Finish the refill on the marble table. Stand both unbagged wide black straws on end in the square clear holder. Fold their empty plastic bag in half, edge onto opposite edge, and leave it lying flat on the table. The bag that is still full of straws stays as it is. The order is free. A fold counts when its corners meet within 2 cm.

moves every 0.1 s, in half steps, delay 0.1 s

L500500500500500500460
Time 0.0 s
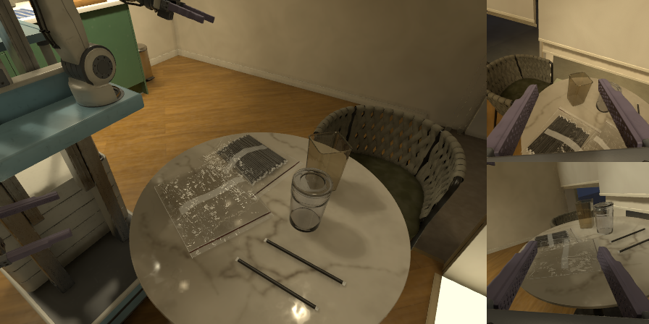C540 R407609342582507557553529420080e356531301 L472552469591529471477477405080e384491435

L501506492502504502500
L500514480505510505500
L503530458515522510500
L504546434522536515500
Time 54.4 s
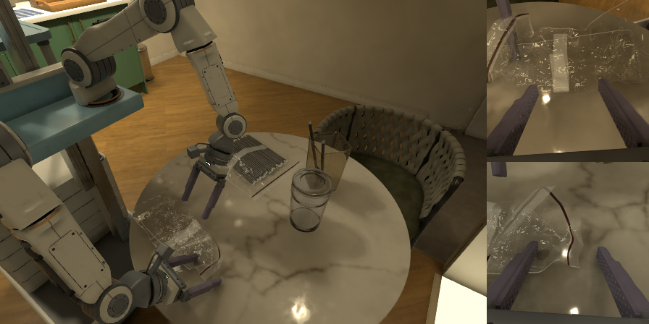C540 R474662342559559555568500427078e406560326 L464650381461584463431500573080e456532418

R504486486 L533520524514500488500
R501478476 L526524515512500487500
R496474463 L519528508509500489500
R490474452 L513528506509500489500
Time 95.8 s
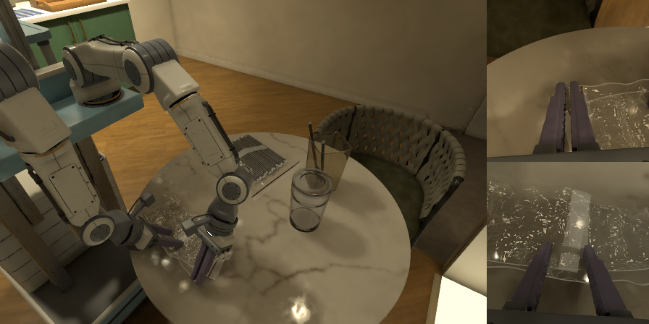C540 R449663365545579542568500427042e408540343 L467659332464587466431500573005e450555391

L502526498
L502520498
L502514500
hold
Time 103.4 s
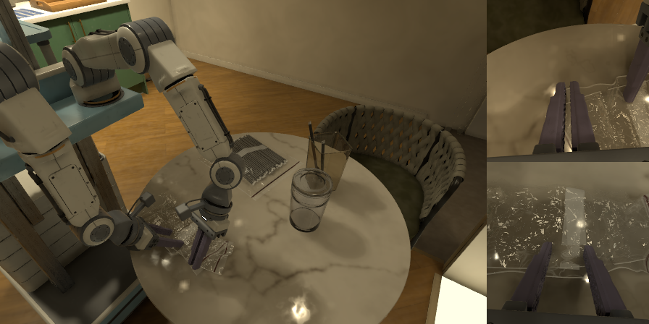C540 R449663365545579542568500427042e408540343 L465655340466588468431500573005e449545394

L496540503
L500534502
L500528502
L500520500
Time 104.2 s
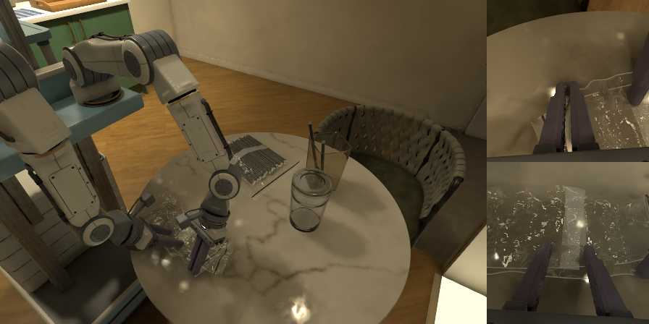C540 R449663365545579542568500427042e408540343 L464663341466588468432500573005e450551393

L507502495
L511502491
L516502488
L518502486
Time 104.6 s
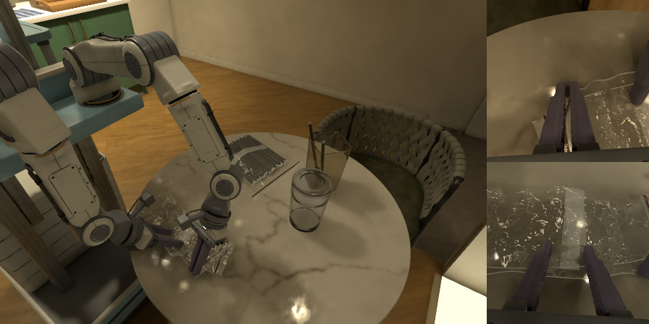C540 R449663365545579542568500427042e408540343 L465663340466588468432500573006e450552393

L520502486
L520502484
L520502484
L518502486
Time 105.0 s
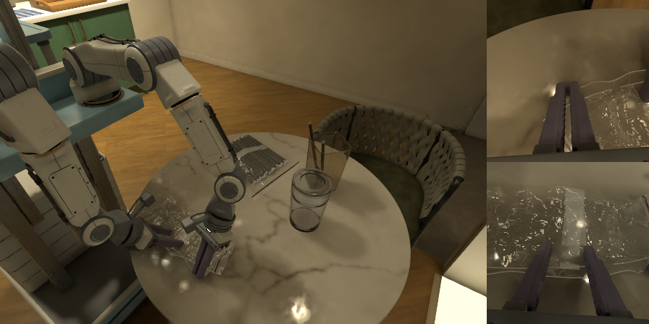C540 R449663365545579542568500427042e408540343 L468663338466588468432500573006e451555392

L513502490
hold
L507502495
L504496497
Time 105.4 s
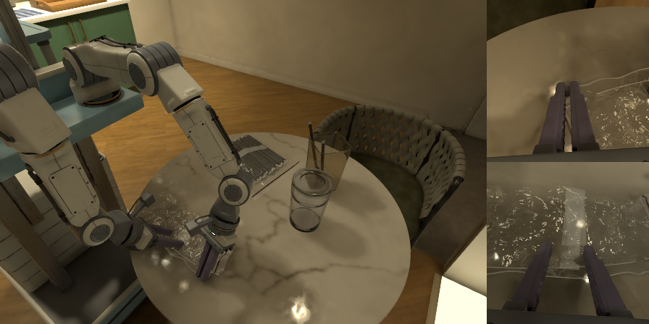C540 R449663365545579542568500427042e408540343 L470663336466588468432500573005e451556392

L504488497
L509474495
L517462492
L530456487
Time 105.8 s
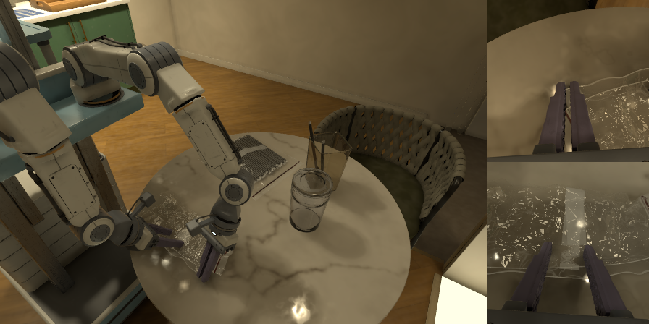C540 R449663365545579542568500427042e408540343 L470661336466588468432500573005e451555392

L542458485
L554466488
L559476493
L557484497
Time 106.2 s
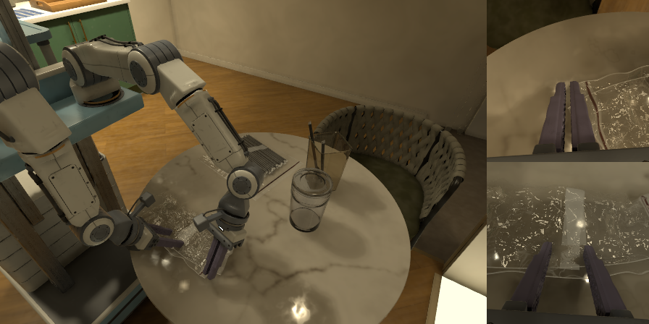C540 R449663365545579542568500427042e408540343 L477654334466588468432500573005e453558394

L546490500
L532494502
hold
hold
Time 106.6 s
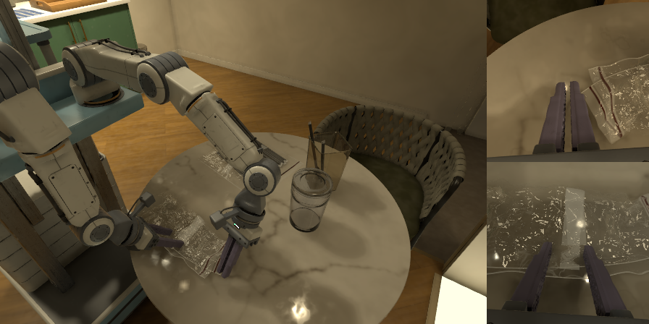C540 R449663365545579542568500427042e408540343 L484653334466588468432500573005e455563395

hold
hold
L498502502496494502500
L495506505493486505500
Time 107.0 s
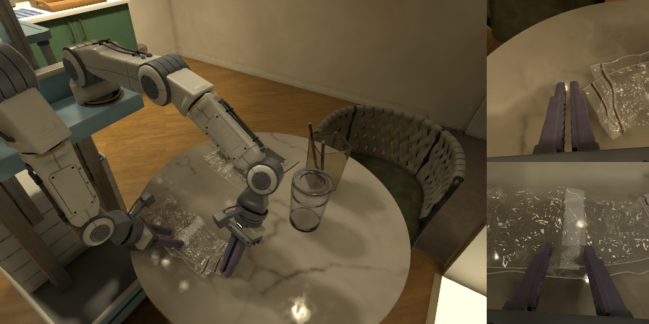C540 R449663365545579542568500427042e408540343 L484653334466588468431500573005e455563395

L494508513489476509500
L492510519487468510500
L493512523486464512500
L491516523486466512500
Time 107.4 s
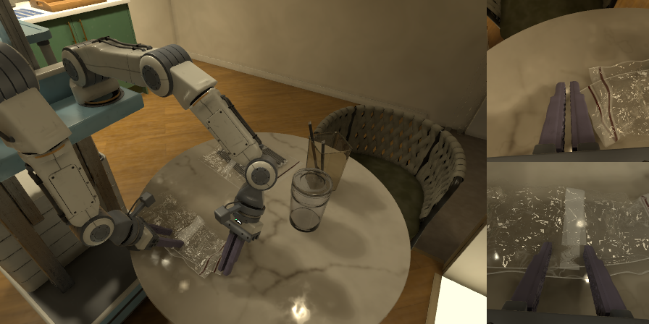C540 R449663365545579542568500427042e408540343 L483654336467584457422501562005e456557398

L494522519489474511500
L494528513491484507500
R498500500 L495532509493494505500
R498494500 L493532507494498503500
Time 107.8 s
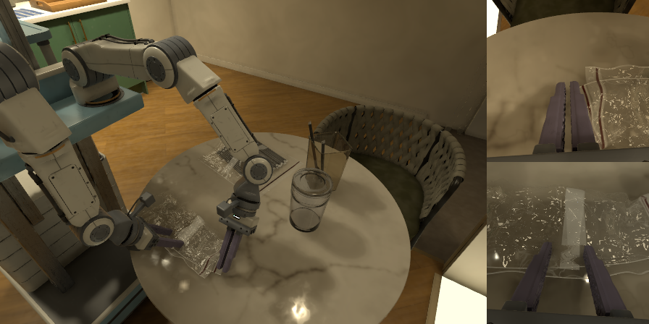C540 R449663365545579542568500427042e408540343 L482658339468580449415500553005e458557401

R498486500 L498528504
R498476500 L498522502
R498474498 L500516500
R498478498 L500512500
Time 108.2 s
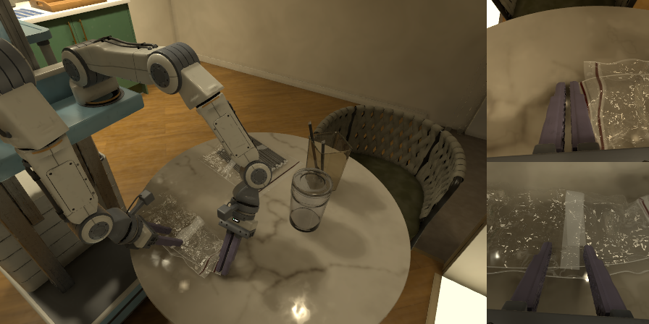C540 R449660365545579542568500427042e407537343 L482662339468579448415500553005e459560401

R498486500
hold
hold
hold
